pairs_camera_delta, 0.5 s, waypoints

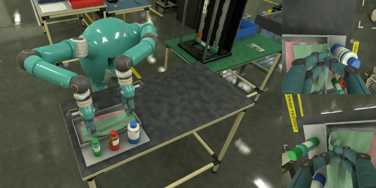R -212 169 903, 10 88 47, -44 -39 81, 0, tips 0 4 142, 12 17 144, -12 15 146. L -48 84 940, 11 89 44, 42 36 -83, 0, tips 0 -3 143, 12 -10 144, -12 -1 146. Base. Camera 798, 1 -76 -66

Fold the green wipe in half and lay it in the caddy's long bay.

R: position x=-8 y=-9 z=+11 rotation rx=+6.6 ry=-1.8 rz=+2.9 thumb thumb_x=+0 thumb_y=+9 thumb_z=-5 index index_x=+0 index_y=-2 index_z=-1 middle middle_x=+0 middle_y=-11 middle_z=-4 | L: position x=-15 y=-12 z=+29 rotation rx=+4.5 ry=-2.4 rz=+3.5 grip=+1 thumb thumb_x=+0 thumb_y=-10 thumb_z=-6 index index_x=+0 index_y=+4 index_z=-1 middle middle_x=+0 middle_y=+12 middle_z=-5 | base forward=+0 left=+0 turn_left=+0.0
